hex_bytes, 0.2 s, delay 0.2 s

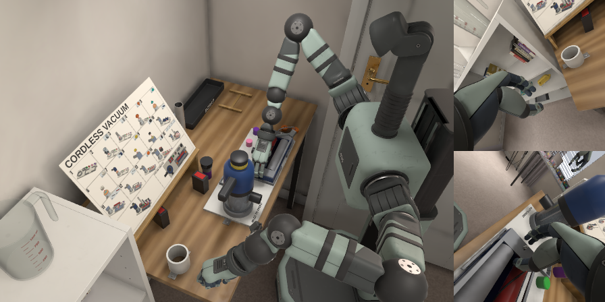R 121 1037 927, -1 100 -1, -40 -1 -91, 42, tips 13 12 105, 20 66 105, 5 66 106, -8 34 54. L -29 891 436, 1 100 1, 100 -1 2, 26, tips 13 -20 105, 20 -58 106, 6 -58 105, -9 -34 55. Base. Camera 1092, 0 71 70, 100 0 0

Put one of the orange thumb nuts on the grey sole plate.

7FD7FB77C800800800754800800800800800800800800800800800800800800800800800800ADE800800800800800800800800800800800800800800800
